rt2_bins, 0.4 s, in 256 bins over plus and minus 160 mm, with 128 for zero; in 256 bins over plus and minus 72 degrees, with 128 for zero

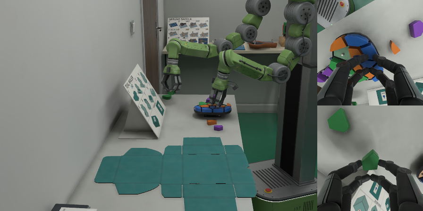R 659 -142 92, 17 16 -97, -68 73 0, 33, tips 18 -25 146, 18 25 147, -18 6 141, -18 -7 141. L 505 147 84, 15 -17 -97, 76 65 0, 7, tips 19 12 146, 18 -11 147, -18 -8 147, -18 6 147. Base. Camera 1328 1909 769, -26 -90 -34, -96 29 -3

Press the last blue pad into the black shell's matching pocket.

0 130 126 128 128 128 100 217 128 128 128 128 128 128 128 128 128 128 128 128 127 128 120 128 128 117 255 128 124 128 128 131 128 128 129 128 128 128 128 128 128 128
